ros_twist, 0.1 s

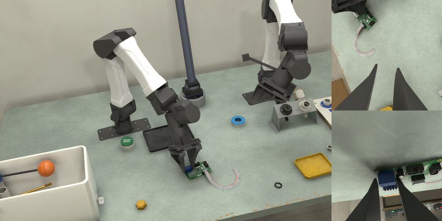R 357 -145 18, 62 8 -78, -12 99 1, 28. L 309 101 189, 8 -53 -84, -63 63 -46, 28. Camera 1252 -405 984, -77 18 -61, 28 96 -8

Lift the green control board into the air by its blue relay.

right_twist: {linear: {x: 0.000, y: 0.000, z: 0.000}, angular: {x: 0.00, y: 0.00, z: 0.00}}
right_gripper: {position: 0.011}
left_twist: {linear: {x: 0.000, y: 0.000, z: 0.000}, angular: {x: 0.00, y: 0.00, z: 0.00}}
left_gripper: {position: 0.028}
